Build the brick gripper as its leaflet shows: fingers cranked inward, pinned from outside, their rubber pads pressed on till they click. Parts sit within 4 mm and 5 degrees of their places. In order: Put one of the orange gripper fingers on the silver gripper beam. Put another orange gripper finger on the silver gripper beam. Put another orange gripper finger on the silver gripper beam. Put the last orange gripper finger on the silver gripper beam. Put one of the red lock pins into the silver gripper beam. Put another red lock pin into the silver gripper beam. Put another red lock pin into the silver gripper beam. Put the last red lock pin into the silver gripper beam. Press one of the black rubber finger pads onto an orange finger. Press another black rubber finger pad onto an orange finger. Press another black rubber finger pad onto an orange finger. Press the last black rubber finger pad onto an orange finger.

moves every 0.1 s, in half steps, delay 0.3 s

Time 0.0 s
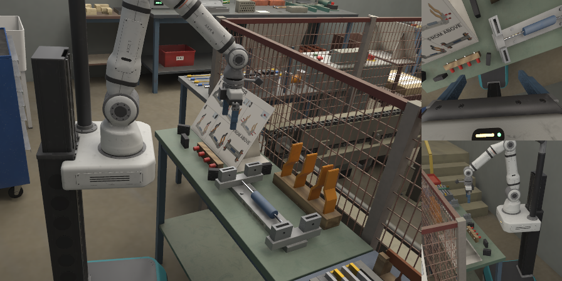C528 R526645566500600500520500402110e452533555

hold
B498500496
B492500486
B485500471
R496498497 B477501453
B470501437
B465501421
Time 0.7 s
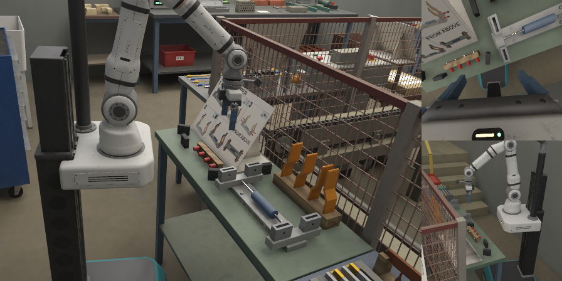C528 R524645563499600500518500402110e449533554

R497498499 B461501410
R499500498 B459502398
B456504387
R498500501500502500500 B457504383
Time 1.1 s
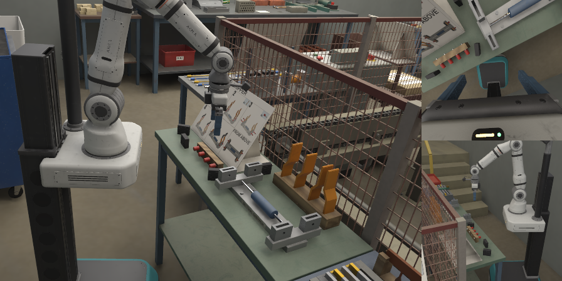C528 R508645546499600500502500400110e435533550

R498498501 B460503388
B463503391
B465507403
B474504420
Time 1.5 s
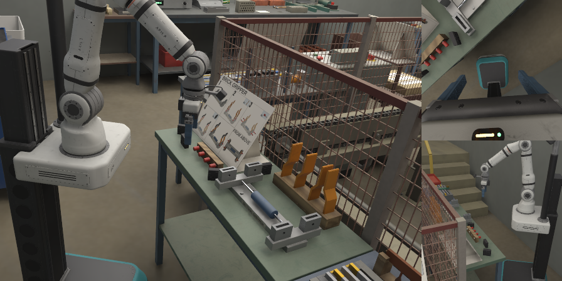C528 R487645523499600500479500402110e417533544

R503500501 B484501437
B490504462
R502500510500498500500 B497506481
B504505483
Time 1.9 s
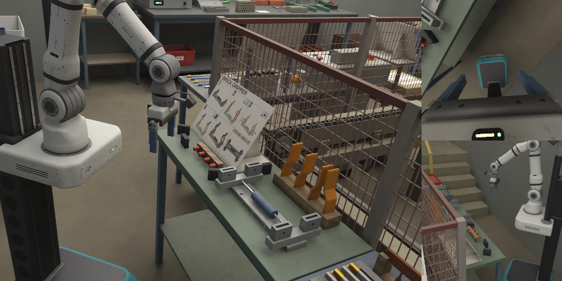C528 R471645508499600501463501407110e403533541

B509505475
B515505463
B521504448
R499500498 B527503430
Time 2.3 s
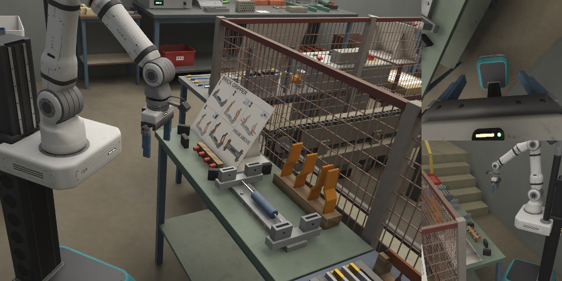C528 R471645506500600501462501408110e404533540

B531502413
B537500397
B542498385
R501502493500502500500 B545497377
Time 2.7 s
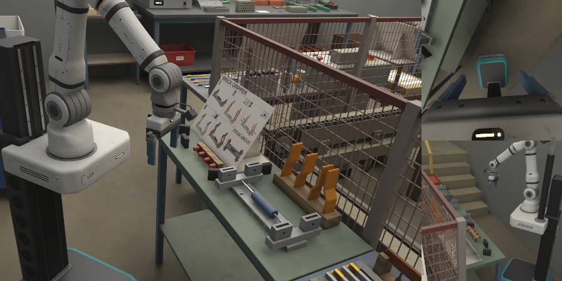C528 R477645492500600500452500412110e412533533

B545496370
R496496506 B549491367
B552488376
B547494388
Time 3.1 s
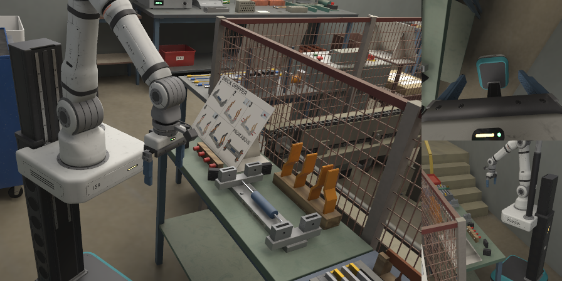C528 R477645467500600500435500424110e423533518

B545492389
B545485410
B539487423
R503500505 B532489431
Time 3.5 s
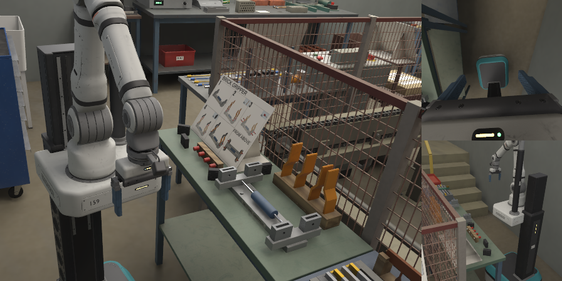C528 R465644428500600499414500449110e430533496

B533483459
R496502491500498500500 B529480468
B523483470
B518481478
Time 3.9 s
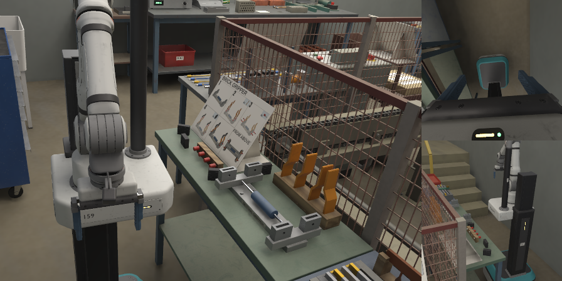C528 R453645406500600500406500467110e433533480

B513479493
R496502495
B503479507
R503498507 B503479513
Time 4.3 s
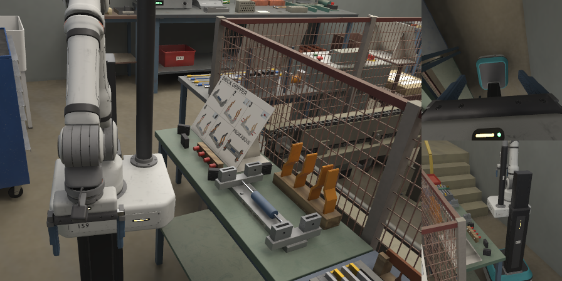C528 R448645398500600500404500473110e433533472

B503479519
B503479531
B503479540
R500498504 B504480550
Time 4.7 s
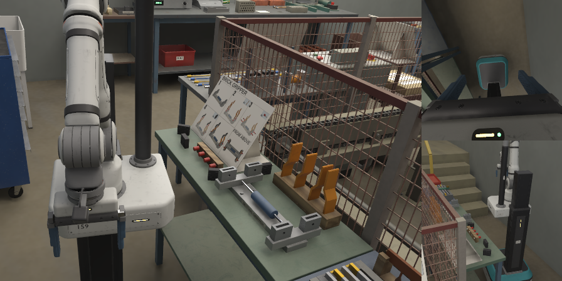C528 R452645399500600500404500470110e434533473

B505480560
B504480572
B504480582
R499498503 B504481589
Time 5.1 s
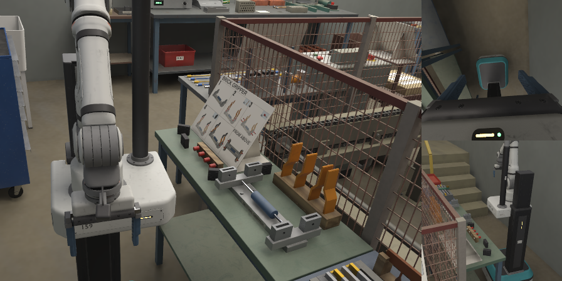C528 R460645403500600500407500463110e436533474

B504482598
B502481609
R498498501500498500500 B501482614
B501485613
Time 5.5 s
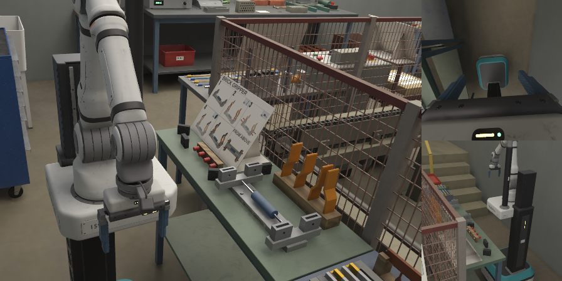C528 R479645411500600500416500445110e441533476

R506502499 B501486619
R503502501 B499484622
B501488622
B502490622
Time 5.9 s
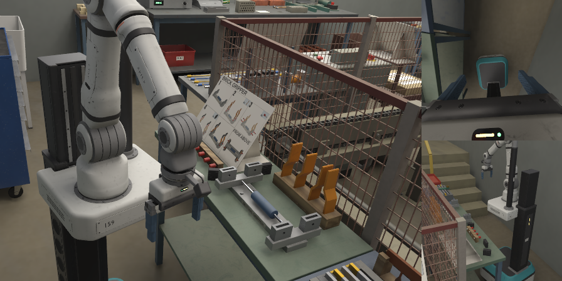C528 R496645424499600500430499429110e445533480

B498485620
B497487614
B499494603
B498492602
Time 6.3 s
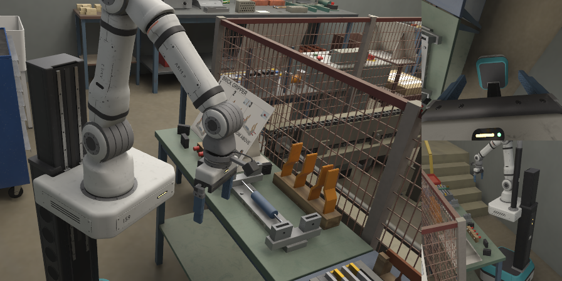C528 R514645446499600500452499412110e450533486

B496489597
B500495587
B501497585
B499493578
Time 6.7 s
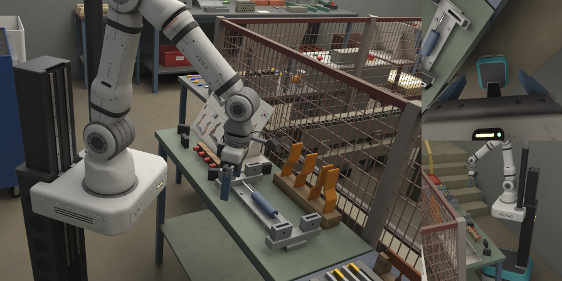C528 R522645468500600500475500403110e452533492

B500494574
R496498495 B502498564
B502497561
B502495555
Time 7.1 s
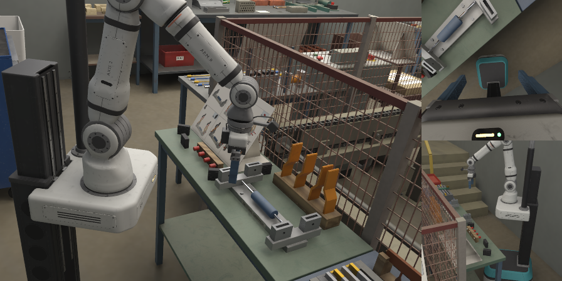C528 R526644489500600500495500400110e452533498

R493496490502502499500 B504497546
B503497539
B502496530
hold
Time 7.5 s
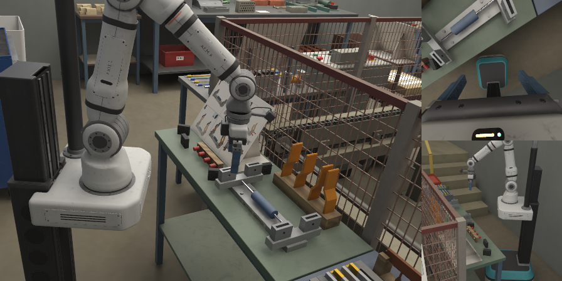C528 R527645499500600500503500400110e452533502

hold
R504502503
hold
R496498497
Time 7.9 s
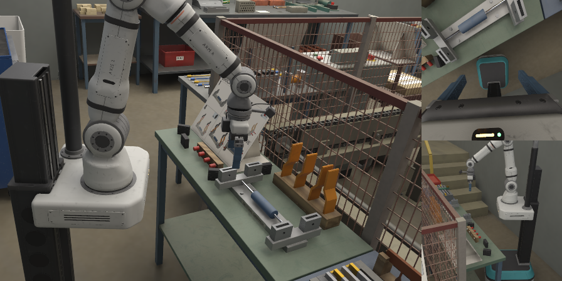C528 R528645504500600500507500400110e453533503

hold
hold
hold
hold
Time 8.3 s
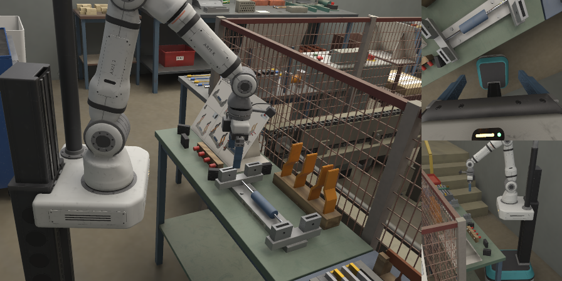C528 R528645504500600500508500400110e453533503

B500500500
R500508500e500508500
R500522500e500524500
R500538500e500538500
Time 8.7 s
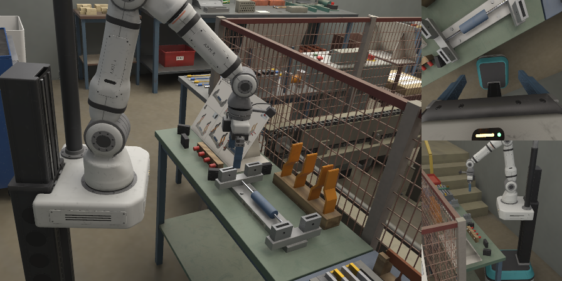C528 R528645504500600500508500400110e453533503

R500550500e504544500
R500552500e506544499
R500548500e504542500
R500540500e500540500
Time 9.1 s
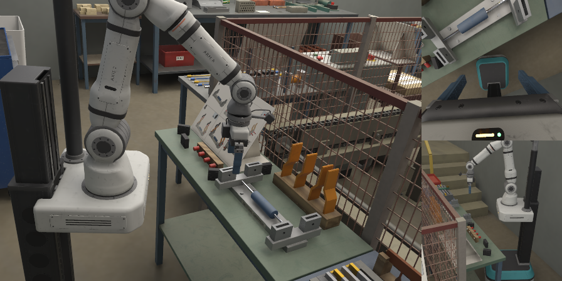C528 R528654504499600500508500400110e453540503

R500538500e498540501
R500540500e500542500
R500542500e500542500
R500536500e496540500
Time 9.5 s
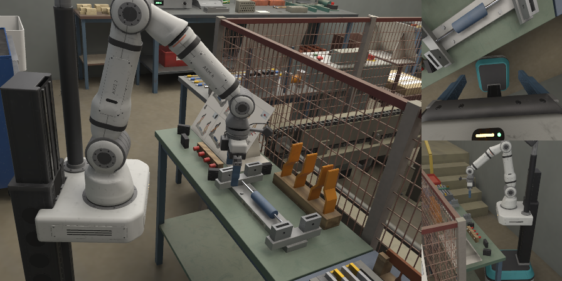C528 R528662504500600500508500400110e454549503

R500524500e491536500
hold
hold
hold
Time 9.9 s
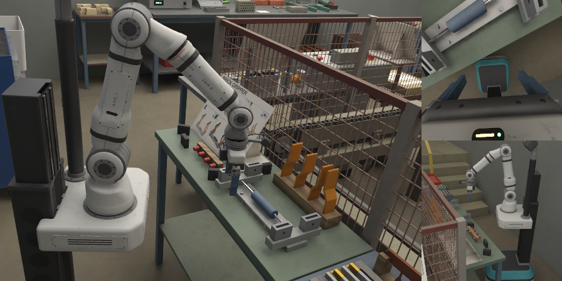C528 R528670504500600500508500400110e453557503

hold
hold
R509498505500500500460
R522494514500500500460
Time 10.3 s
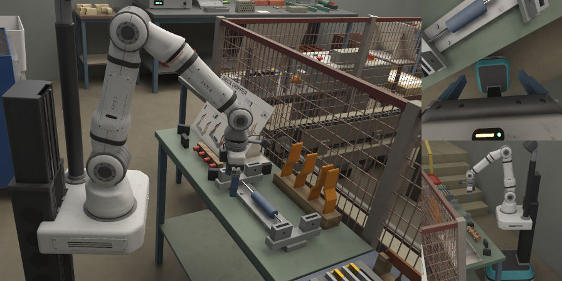C528 R528670504500600500508500400110e453558503

R546488527500504500460
R564482538500512500463
R585476549501530502500
R598474558501550502500
